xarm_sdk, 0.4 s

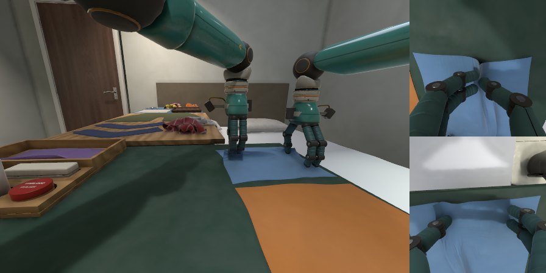R 610 -270 819, -5 -1 -100, -100 -8 5, 83, tips 0 -48 145, 12 52 147, -12 52 147. L 604 -83 840, -4 -1 -100, 100 9 -4, 0, tips 0 10 146, 12 -7 146, -12 -7 146. Base. Head 0 15. Camera 192 0 984, 97 0 -26, 0 -100 0
right.set_servo_cartesian([609.6, -269.5, 818.8, 177.1, -0.2, -85.3])
right.set_gripper_position(557)
right.move_thumb(0.0, -47.8, 145.4)
right.move_index(11.5, 51.9, 147.0)
right.move_middle(-11.5, 52.0, 146.7)
left.set_servo_cartesian([603.8, -82.6, 839.8, -177.5, 0.2, 94.9])
left.set_gripper_position(0)
left.move_thumb(0.0, 9.8, 146.1)
left.move_index(11.5, -6.9, 145.9)
left.move_middle(-11.5, -6.5, 145.7)
base.move(0.0, 0.0, 0.0)
head.move(0.0, 15.0)

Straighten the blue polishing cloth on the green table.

right.set_servo_cartesian([609.6, -270.0, 815.8, 176.4, -0.2, -85.2])
right.set_gripper_position(330)
right.move_thumb(0.0, -30.1, 146.9)
right.move_index(11.5, 34.3, 147.5)
right.move_middle(-11.5, 35.4, 147.2)
left.set_servo_cartesian([604.3, -82.7, 839.3, -177.5, 0.2, 94.9])
left.set_gripper_position(3)
left.move_thumb(0.0, 8.9, 145.7)
left.move_index(11.5, -6.2, 145.6)
left.move_middle(-11.5, -6.6, 146.0)
